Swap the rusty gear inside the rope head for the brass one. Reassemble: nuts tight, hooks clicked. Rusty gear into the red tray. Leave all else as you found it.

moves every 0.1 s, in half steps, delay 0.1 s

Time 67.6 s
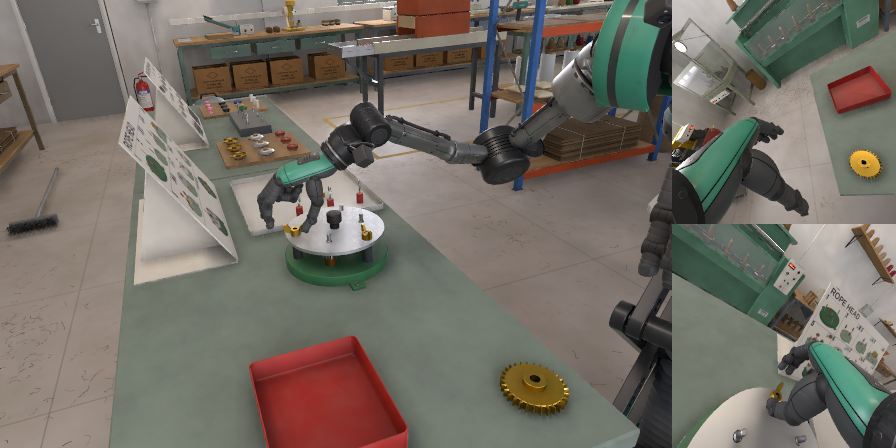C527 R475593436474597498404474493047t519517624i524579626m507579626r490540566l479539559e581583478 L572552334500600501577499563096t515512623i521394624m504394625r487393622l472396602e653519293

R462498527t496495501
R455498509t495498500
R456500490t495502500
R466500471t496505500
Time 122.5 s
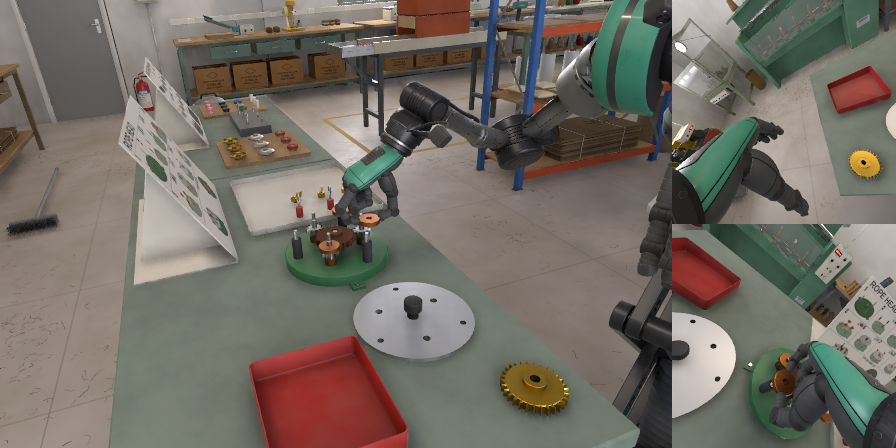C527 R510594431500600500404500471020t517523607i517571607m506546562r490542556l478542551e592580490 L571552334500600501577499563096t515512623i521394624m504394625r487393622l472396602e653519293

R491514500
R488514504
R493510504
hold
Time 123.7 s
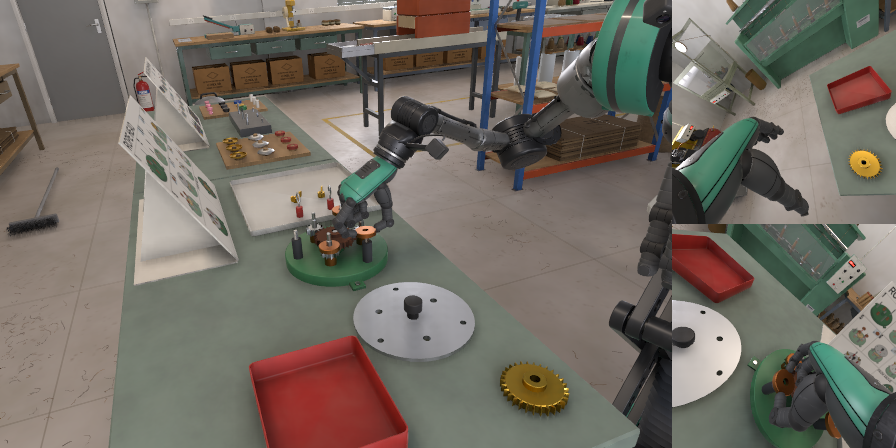C527 R509601432500600500407500462020t517523607i517571607m506546562r490542556l478542551e594580490 L572552334500600501577499563096t515512623i521394624m504394625r487393622l472396602e653519293

R500518500
R500510500t500507498i501493498r500501500
R500504500t500502499i500498499
Rt500499500i500501500r500499500
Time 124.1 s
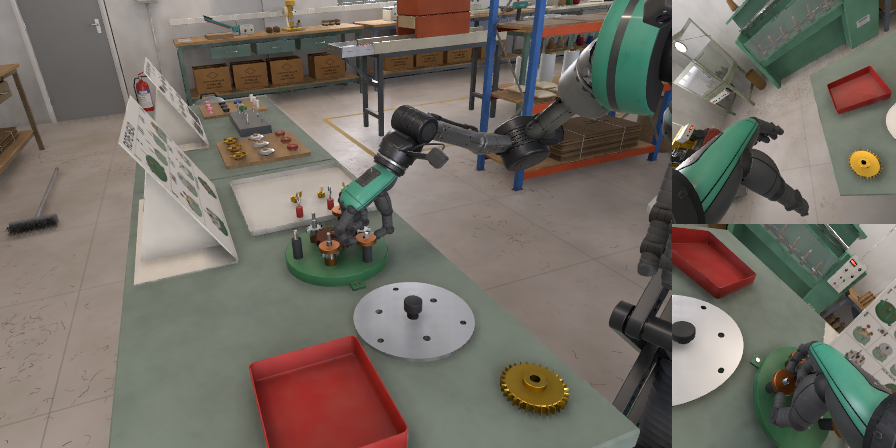C527 R509604432500600500407500462020t517523607i517571607m506546562r490543556l478542551e595581490 L572552334500600501577499563096t515512623i521394624m504394625r487393622l472396602e653519293

Rt500499500r500499500
Rt500498500i500502500
Rt500497500i500502500
Rt499497500i500503500
Rt499497500m500499502r500500501l500499501
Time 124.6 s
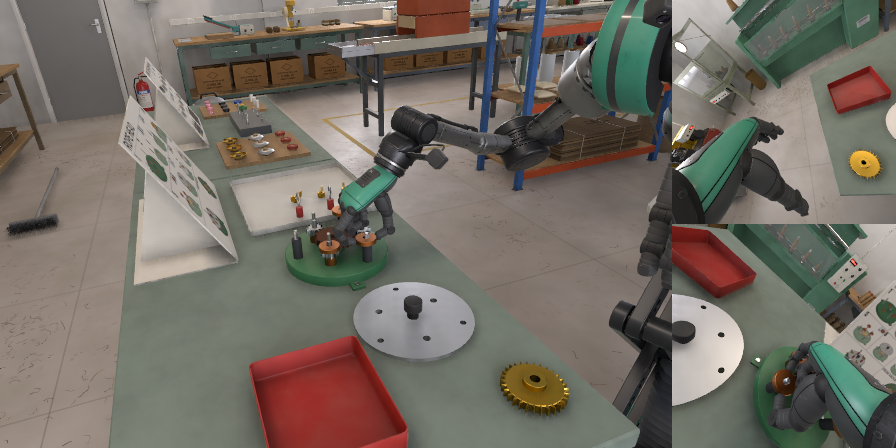C527 R508604432500600500407500462024t517521606i517574607m506546562r490542557l478542551e595581490 L571552334500600501577499563096t515512623i521394624m504394625r487393622l472396602e653519293

Rm500498506r500499504l500500503
Rm500498507l500499504
Ri499500500m500499507r500499506
Rm500500506l501497504
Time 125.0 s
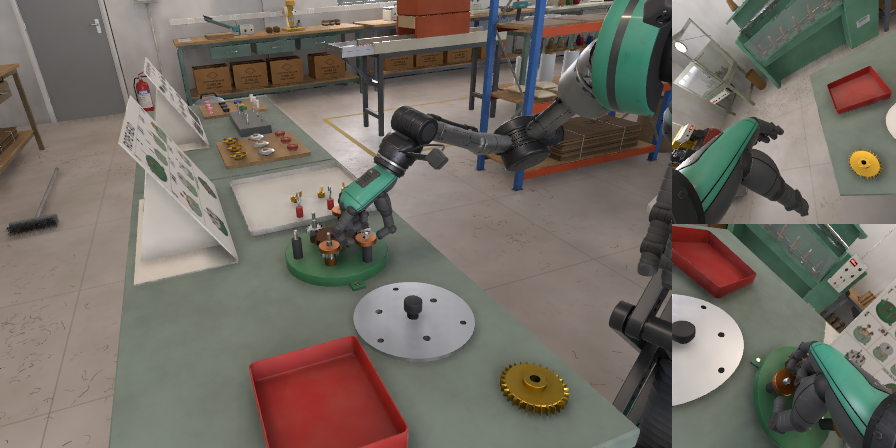C527 R509604432500600500407500462027t516518606i517576607m506543569r490541560l478541555e595581490 L571552334500600501577499563096t515512623i521394624m504394625r487393622l472396602e653519293

Rr500500504l501498503
R500498500t500498500i500502500r500500502l501499503
R500486500r500500502
R498472501500498500500
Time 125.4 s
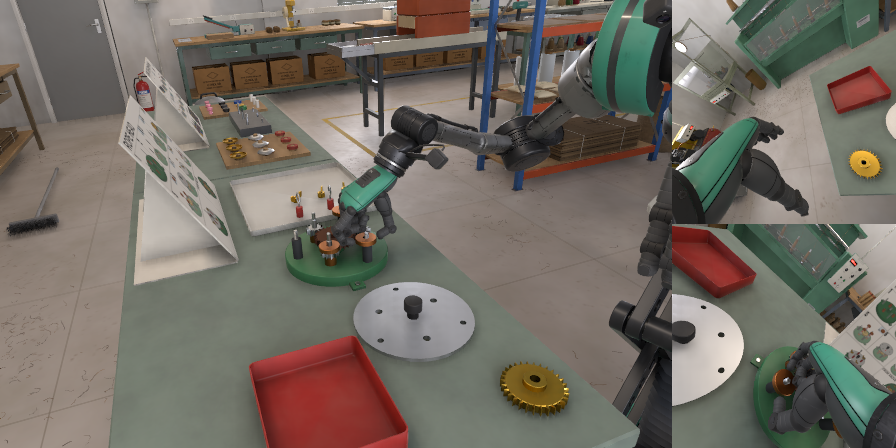C527 R509604431500600500407500462027t516517607i516576607m506543574r490540565l479539558e595581490 L571552334500600501577499563096t515512623i521394624m504394625r487393622l472396602e653519293

R487462498500488500500l500500501
R473458496500476500500
R452462496500468500500
R440466494500468500500m500500501
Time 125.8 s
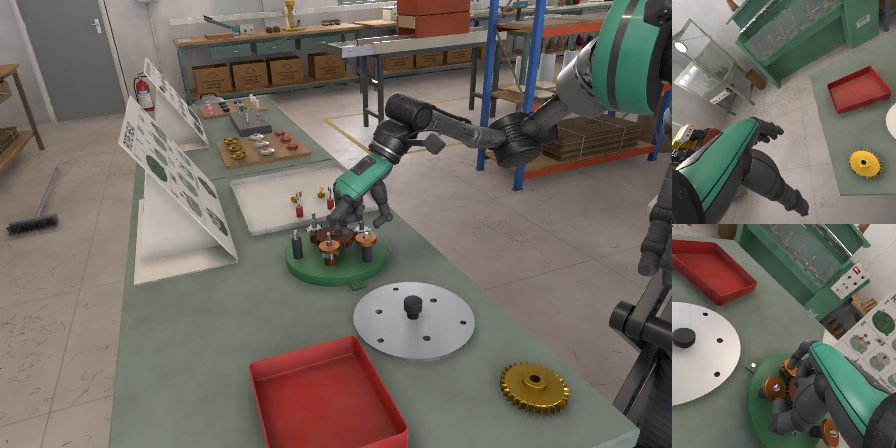C527 R506597431500600500411500455029t516516607i516578607m506543574r490540566l479539559e590578490 L572552334500600501577499563096t515512623i521394624m504394625r487393622l472396602e653519293

R443472495500468500500
R457480496498470501500
R471498497498480501500
R482512501
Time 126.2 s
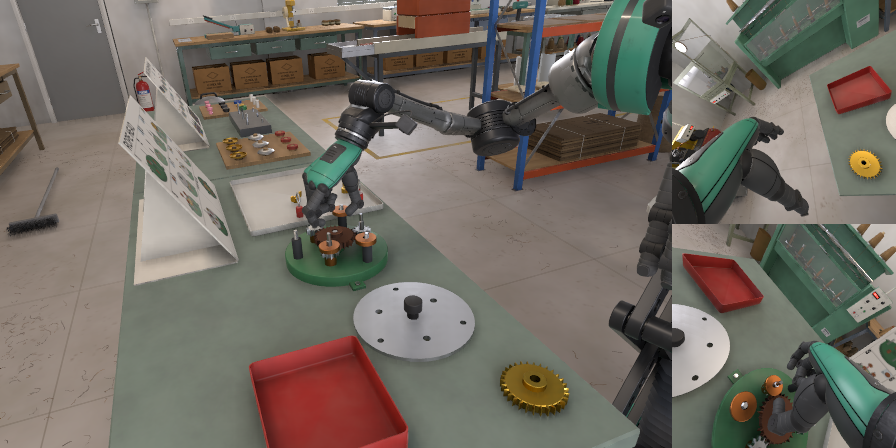C527 R495592430500600500423500436029t516516607i516578607m506543575r490540566l479539560e579571489 L571552334500600501577499563096t515512623i521394624m504394625r487393622l472396602e653519293

R489516501
R494512501
hold
R500502500
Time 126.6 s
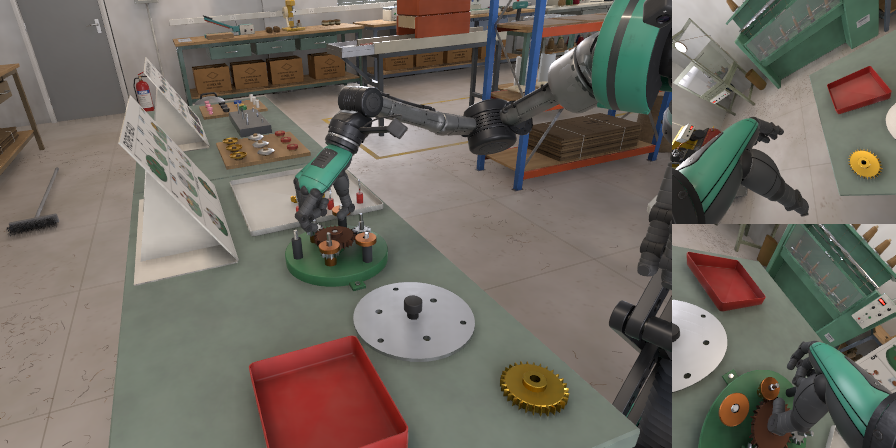C527 R492594430500600500426500433029t516516607i516578607m506543575r490540566l479539560e577571489 L571552334500600501577499563096t515512623i521394624m504394625r487393622l472396602e653519293

hold
hold
R500524500
R500548500
R502554499
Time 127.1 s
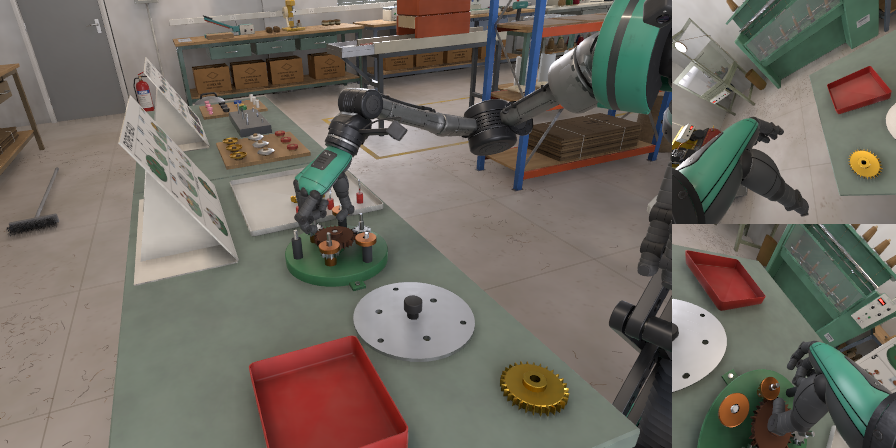C527 R492596430500600500426500433029t516516607i516578607m506543575r490540566l479539560e578572488 L572552334500600501577499563096t515512623i521394624m504394625r487393622l472396602e653519293

R500540500
R500528500
R500518500
hold
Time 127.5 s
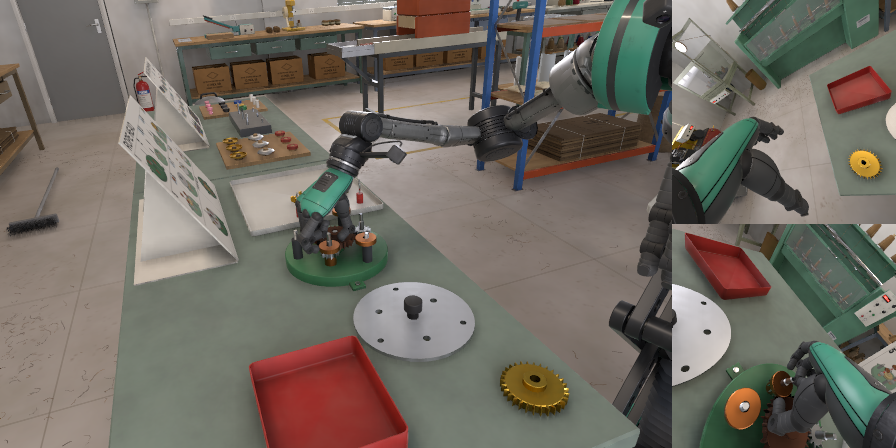C527 R492605430500600500426500433029t516516607i516578607m506543575r490540566l479539560e580574488 L571552334500600501577499563096t515512623i521394624m504394625r487393622l472396602e653519293

hold
Rt500502500i500498501
R500502500t501508500i501492501
Rt501512499i501488500
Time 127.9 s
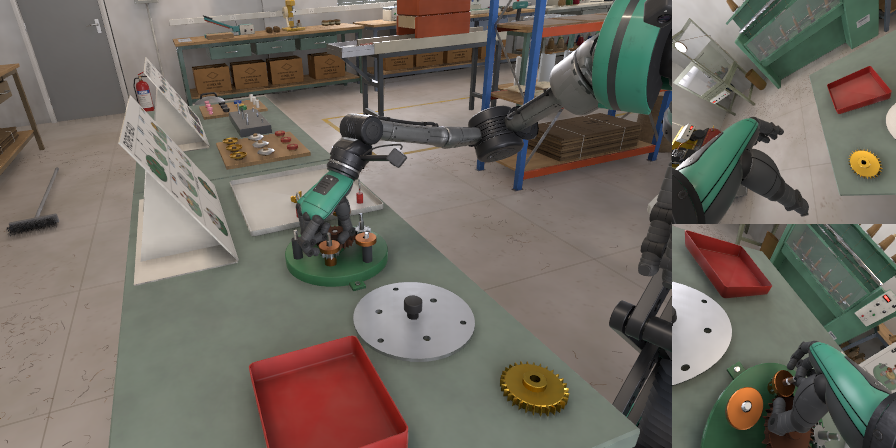C527 R492606430500600500426500433029t516517607i516577607m506543575r490540566l479539560e580575487 L572552334500600501577499563096t515512623i521394624m504394625r487393622l472396602e653519293

Rt500503500i500499499
Rt500502499i500498498m500500498r500500498l500500499
Rt500506498i501495497m500500497r500500497l501500497
Rt500508498i501492497m500500497
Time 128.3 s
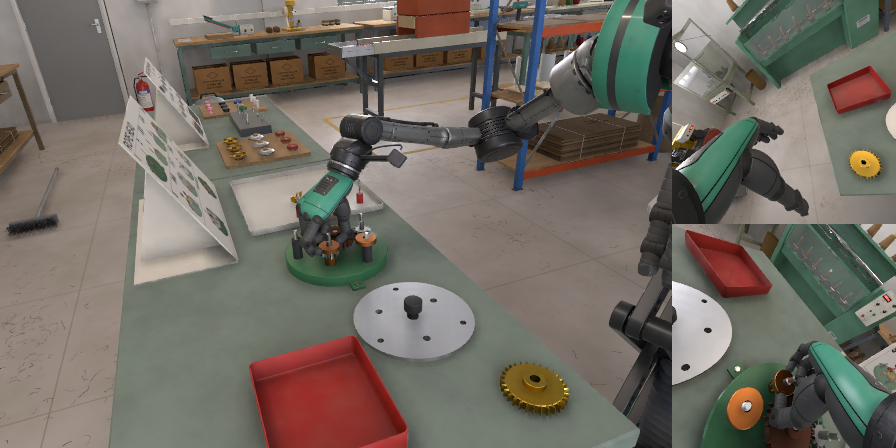C527 R492606430500600500426500433020t517523606i517572607m506543574r490540566l479539559e580575488 L572552334500600501577499563096t515512623i521394624m504394625r487393622l472396602e653519293

Rt501507498m500500497r500500497l501501497
Rt501509498i501491498m500500497r500500497l501500497
Rm500500497r500500497l500500498
Rm500500497r500500497l500500498
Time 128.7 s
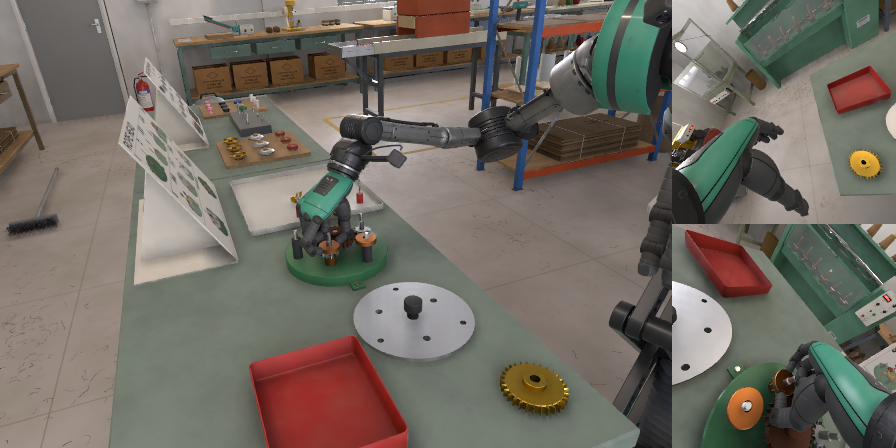C527 R492606430500600500426500433019t517523606i517571607m506544570r490540562l479539555e580575488 L572552334500600501577499563096t515512623i521394624m504394625r487393622l472396602e653519293

Rm500500497l500500498
R500492500m500500497r500501497l500501498
R500484500
R500472500m500500497l500501499
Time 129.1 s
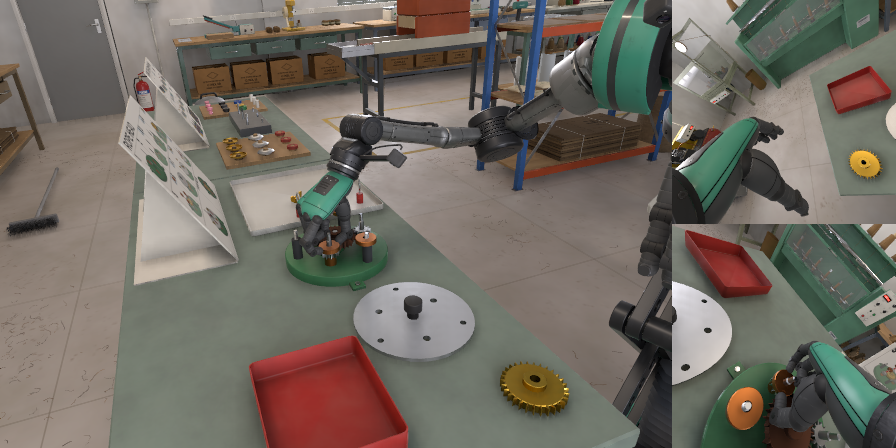C527 R492605430500600500426500433019t517523607i517571608m506544566r490541558l479540553e580574488 L571552334500600501577499563096t515512623i521394624m504394625r487393622l472396602e653519293

R502464499m500501498r499501499l500501499
R502450499
R495444503e481474508
R468458517500502500500m500501499r500501499l500501499
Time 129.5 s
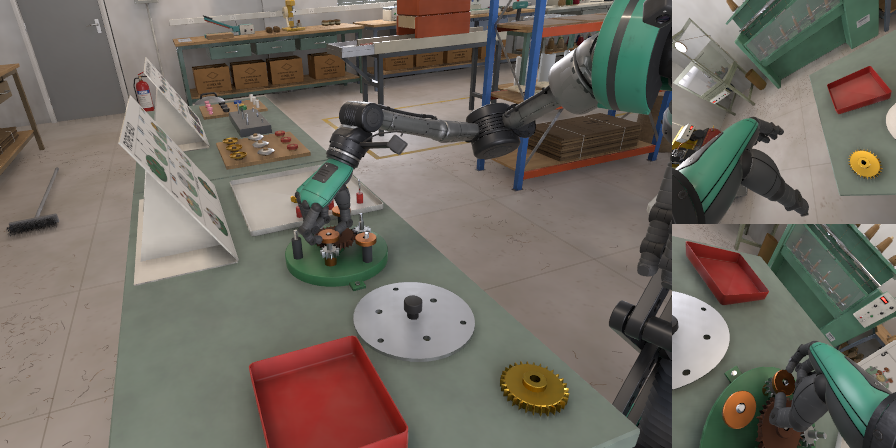C527 R492599430500600500426500433019t517523607i517570608m506544563r490542557l478541552e579573488 L571552334500600501577499563096t515512623i521394624m504394625r487393622l472396602e653519293

R440484532500504500500
R433504536
R443508529500504500500
R463514516
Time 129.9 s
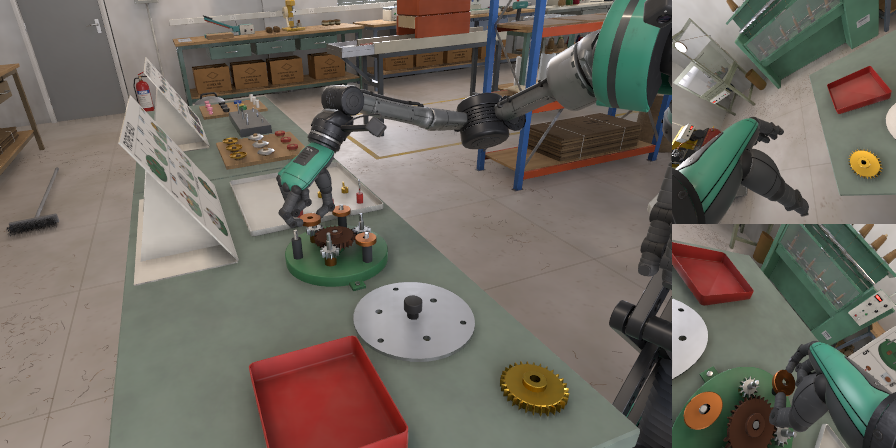C527 R481594436500600500424500435020t517523607i517570608m506545563r490542556l478542551e571566487 L571552334500600501577499563096t515512623i521394624m504394625r487393622l472396602e653519293

R477516508
R489514501
R496508500
hold
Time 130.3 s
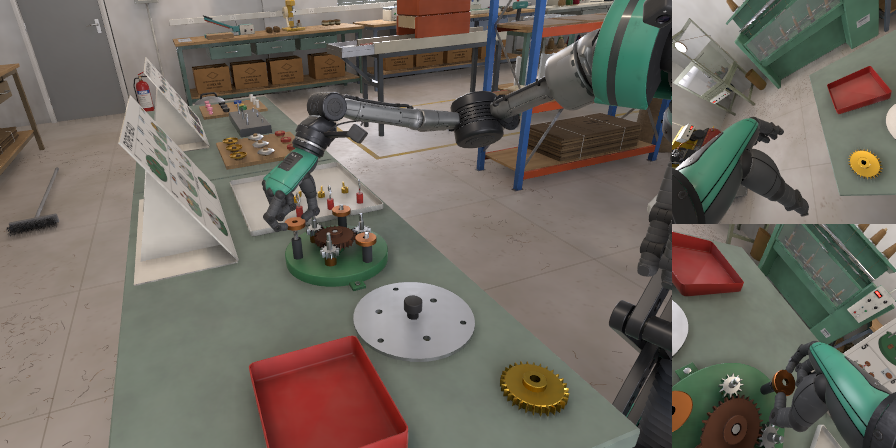C527 R477597437500600500424500435020t517523607i517570608m506545563r490542556l478542551e570566485 L571552334500600501577499563096t515512623i521394624m504394625r487393622l472396602e653519293

hold
R500498500
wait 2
R502500499
R502502499
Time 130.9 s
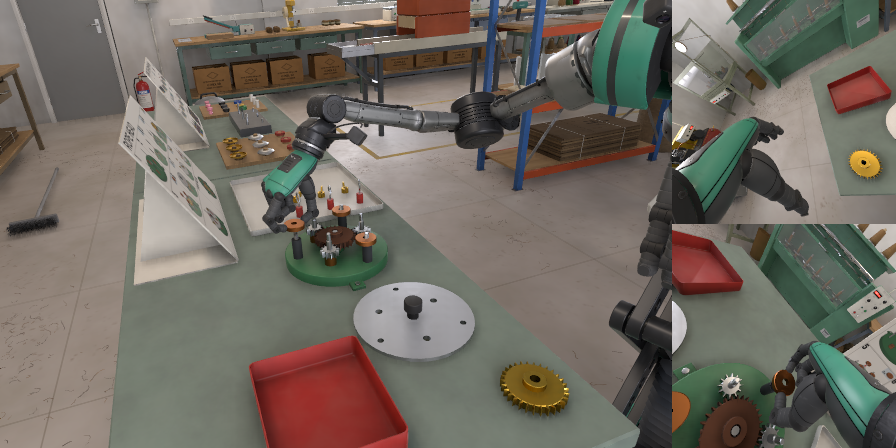C527 R477598437500600500424500435020t517523607i517570608m506545563r490542556l478542551e570566485 L571552334500600501577499563096t515512623i521394624m504394625r487393622l472396602e653519293

R502508499
R502514499
R500520500
R500522500
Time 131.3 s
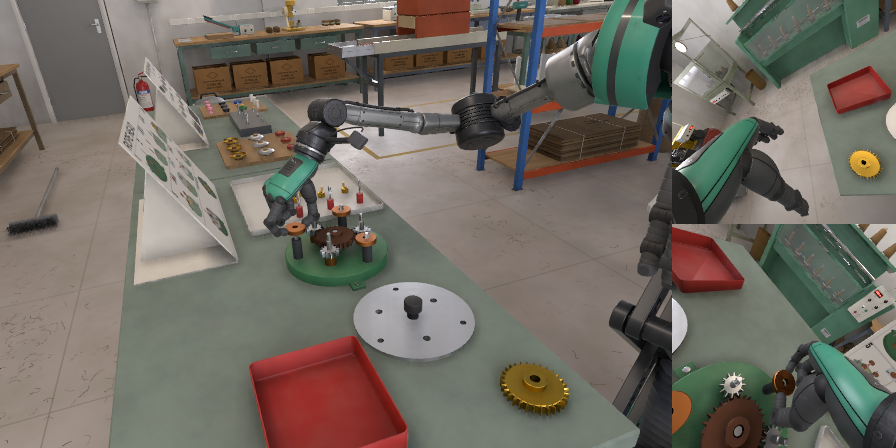C527 R477600437500600500424500435020t517523607i517570608m506545563r490542556l478542551e570567485 L571552334500600501577499563096t515512623i521394624m504394625r487393622l472396602e653519293

R500518500
R502510499t500507497i501494498r500501500
Rt500503499i500498499r500501500
Rt500499500i500501500r500499500
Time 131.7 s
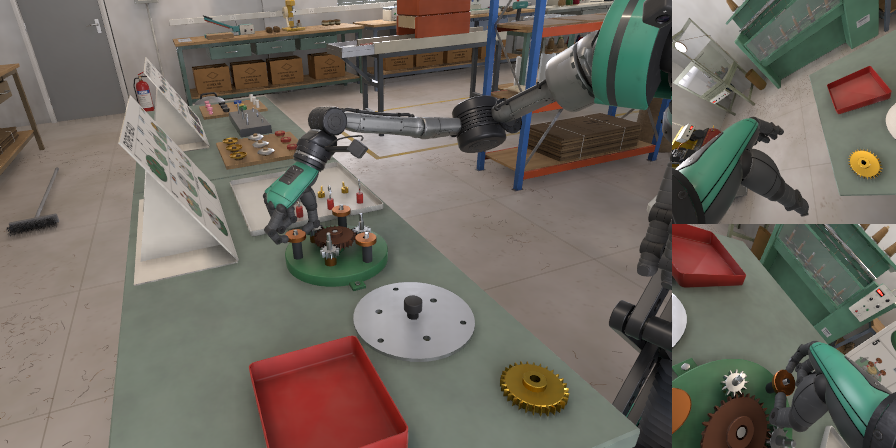C527 R477603437500600500424500435020t517523607i517571608m506545563r490543556l478542551e571568485 L571552334500600501577499563096t515512623i521394624m504394625r487393622l472396602e653519293

R500500500t500498500i500501500r500499500
Rt500498500i500502500
Rt500497500i500502500
Rt499496500i499503500
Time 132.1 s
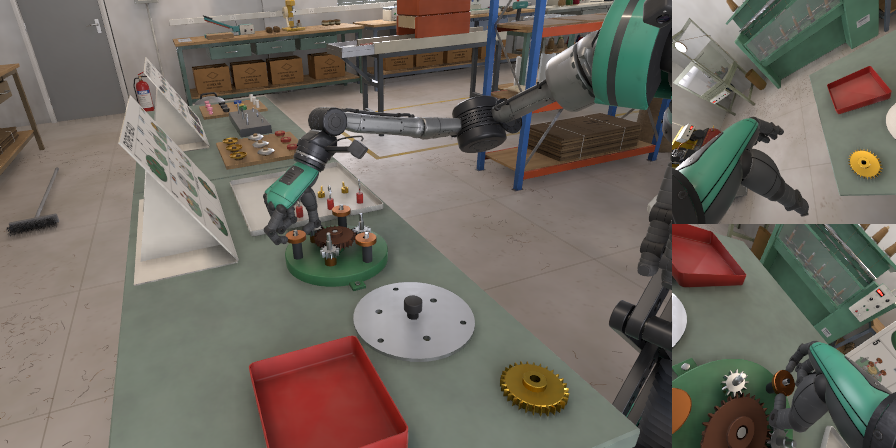C527 R477603437500600500424500435023t517521607i517573608m506545563r490542556l478542551e571568485 L571552334500600501577499563096t515512623i521394624m504394625r487393622l472396602e653519293

Rm500499503r500499502l500499502
Rt500499500i500502500m500498507r500499504l500499503
Rm500498507l501498506
Rm500499507r500499506l500499504
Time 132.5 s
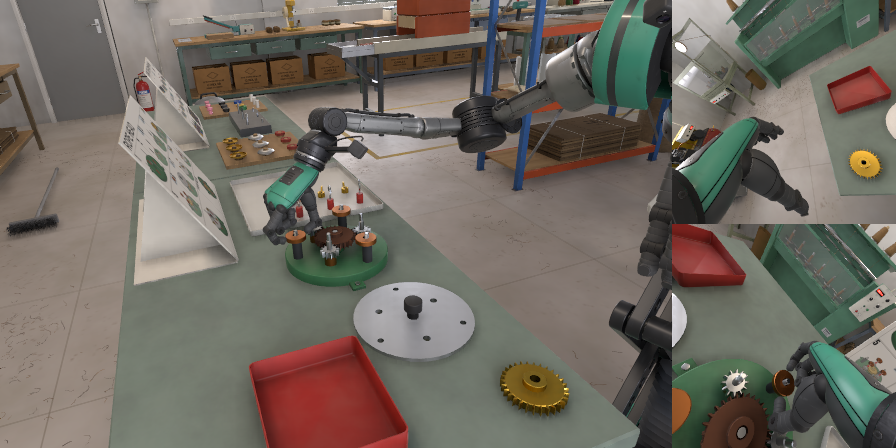C527 R477603437500600500424500435026t516518607i516576608m506544567r490541559l478541553e571568485 L571552334500600501577499563096t515512623i521394624m504394625r487393622l472396602e653519293

Rm500500505l500500502
Rr500500504l500500502
Rr500500502
Rr500500502
R500496500t500498500i500502499m500500501l501500501
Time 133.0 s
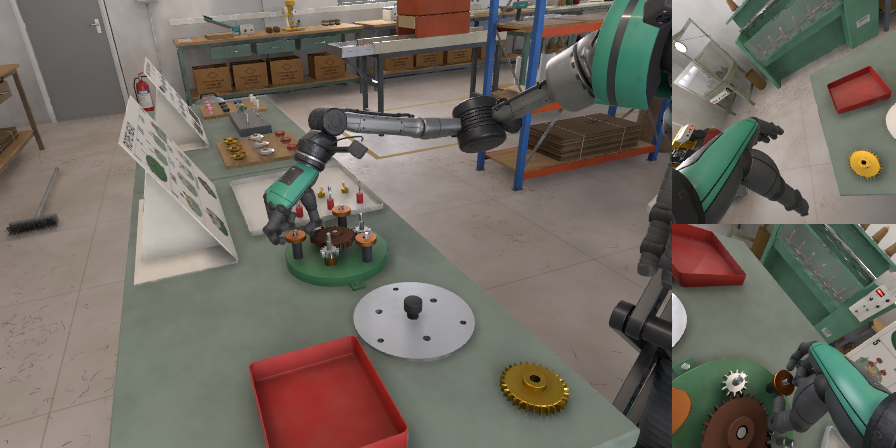C527 R477603437500600500424500435026t516518607i516576608m506543574r490540565l478540558e571568485 L571552334500600501577499563096t515512623i521394624m504394625r487393622l472396602e653519293

R500480500
R508462502500498500500t500502500i500498500l501499502
R542454514500492500500i500497500l500499501
R577456524500484500500t500502500i500499501
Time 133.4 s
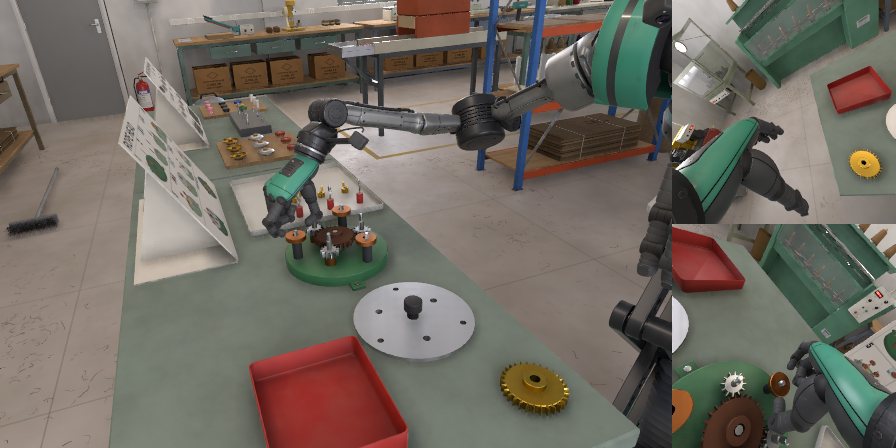C527 R480597438500600500425500434025t516519607i516575607m506543574r490540566l479539559e572567487 L571552334501600501577499563096t515512623i521394624m504394625r487393622l472396602e653519293

R594466531500482500500t500502500i500498500
R586478529500482500500t500505499i500495499m500500498r500500498l500501498
R551498518t500500499i500498500m500501500r499500500l501500500
R513514507t500498500i500501500r500500501l500500501
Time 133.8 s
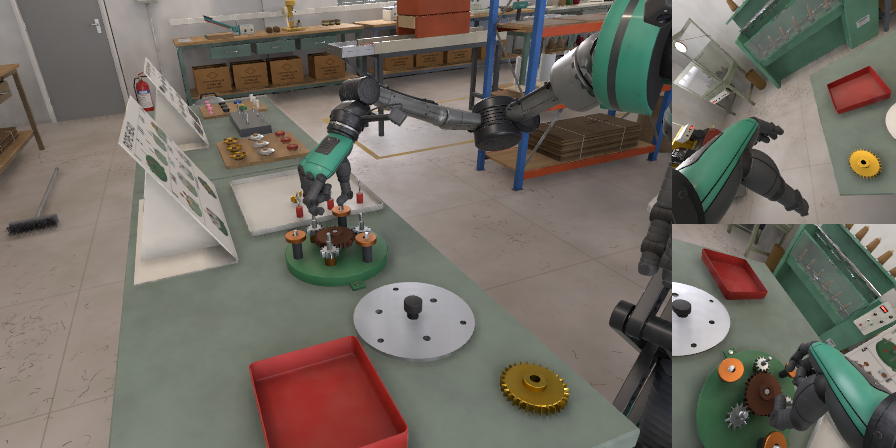C527 R495592443498600500432499426021t516522606i517572607m506543573r490540565l478539558e582570492 L572552334500600501577499563096t515512623i521394624m504394625r487393622l472396602e653519293

R493518499m500500501r500500501
R491514500
R496506500
hold
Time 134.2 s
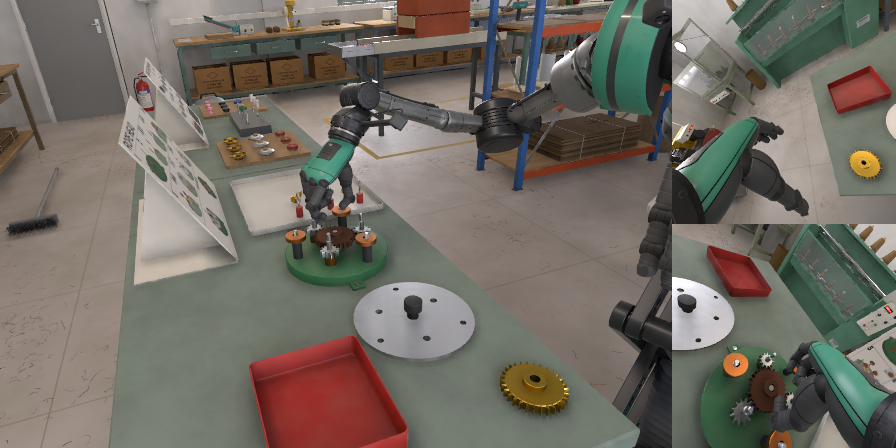C527 R494595443500600500433500426024t516519606i517574607m506544574r490540566l478539560e583571492 L571552334501600501577499563096t515512623i521394624m504394625r487393622l472396602e653519293

hold
hold
R500524500
R500546500
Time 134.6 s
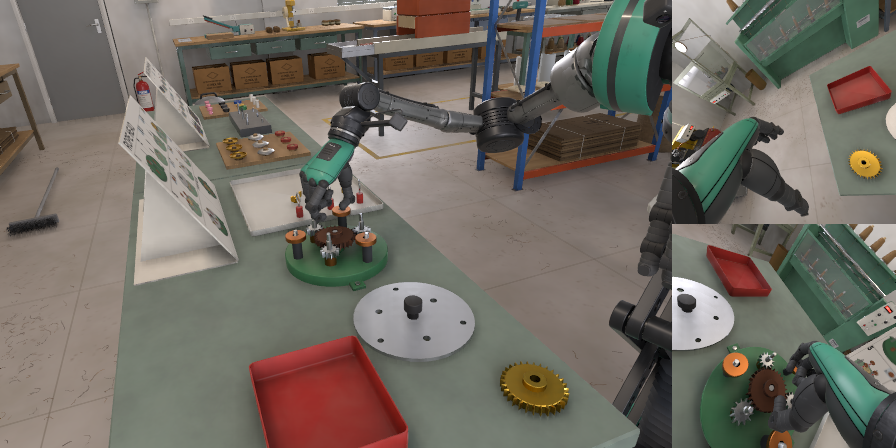C527 R494597443499600500433499426024t516519606i517574607m506544574r490540566l478539560e583572492 L571552334500600501577499563096t515512623i521394624m504394625r487393622l472396602e653519293

R501552502
R500540500
R502528499
R502516499
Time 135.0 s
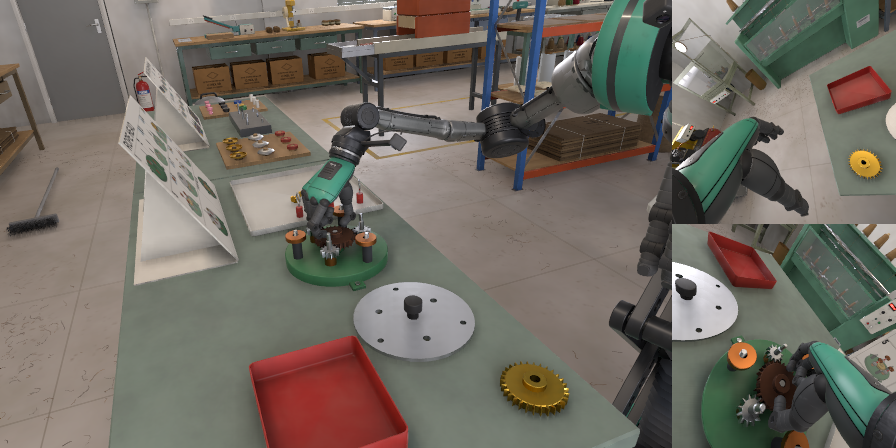C527 R494605443500600500433500426024t516519606i517574607m506544574r490540566l478539560e585574491 L571552334500600501577499563096t515512623i521394624m504394625r487393622l472396602e653519293

R501506502
hold
Rt500502500i500498501
Rt501504501i501496501
hold
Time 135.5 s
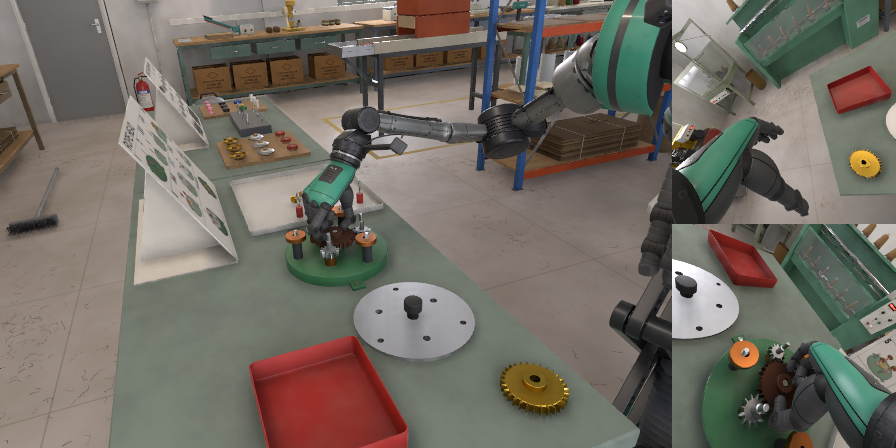C527 R494606443499600500433499426023t516520606i517573607m506543574r490540566l478539560e586575491 L572552334500600501577499563096t515512623i521394624m504394625r487393622l472396602e653519293

Ri500495500
R500506500t500502500i500495500
Rt500503500i500495500
Rt501504500i501496501
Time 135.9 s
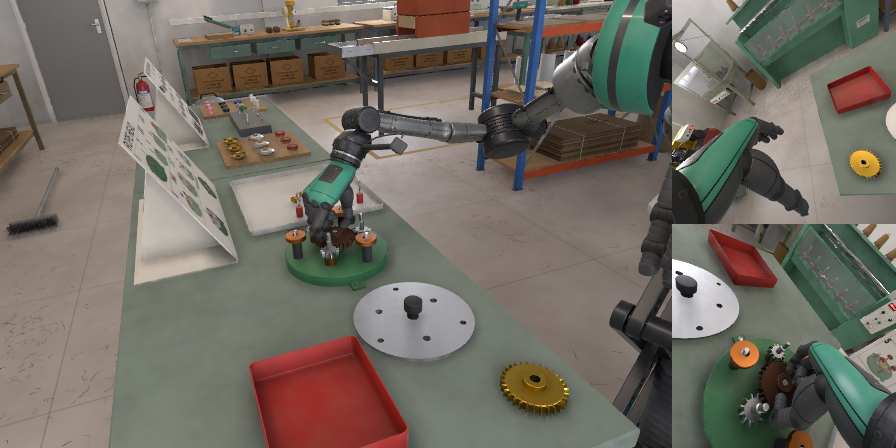C527 R494606443499600500433499426017t516523606i517567607m506543574r490540566l478539560e586575491 L572552334500600501577499563096t515512623i521394624m504394625r487393622l472396602e653519293

Rt501504500i501496500
Rt501502500i500501500
Rt500504499i500496499m500500499r500500499l501500499
Rt501509497i501491496m500500497r500500497l501500497
Rt501512496i502487494
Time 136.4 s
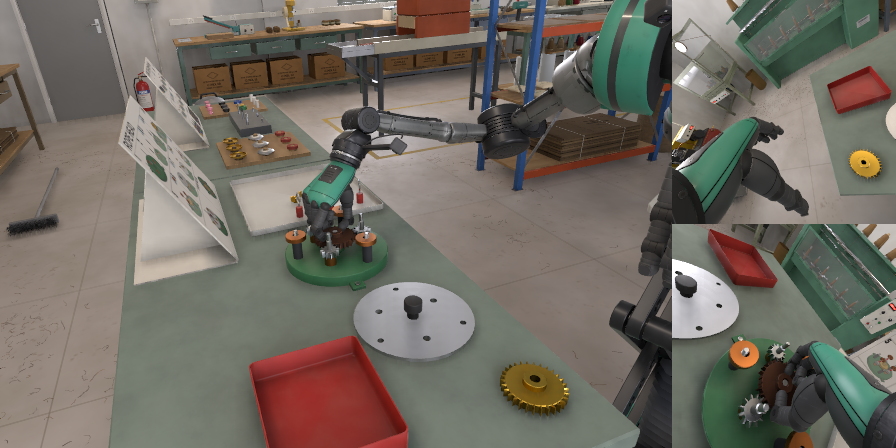C527 R494606443499600500433499426013t517526606i518565607m506543574r490540566l479539559e586575491 L572552334500600501577499563096t515512623i521394624m504394625r487393622l472396602e653519293

Rm500500497r500500497l501500497
Rt501513495i502486494m500500497r500500497l501501497
Rm500500497r500500497
Rm500500497r500500497l500500498
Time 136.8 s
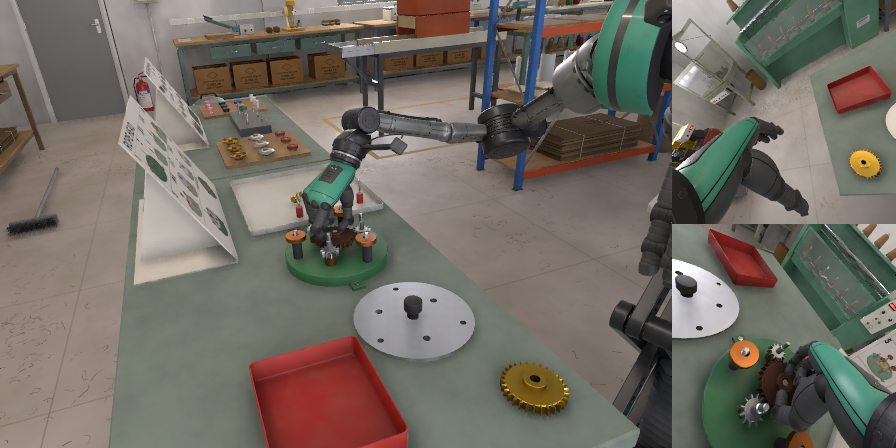C527 R494606443499600500433499426012t517527606i517565607m506543569r490540561l479540555e586575491 L572552334500600501577499563096t515512623i521394624m504394625r487393622l472396602e653519293

Rm500500497r500500497l500500498
R500504500t501515494i503483492m500500497l500500498
R500498500t502519491i504480489m500500497r500501498l500501498
R500490500t502520491i504479489
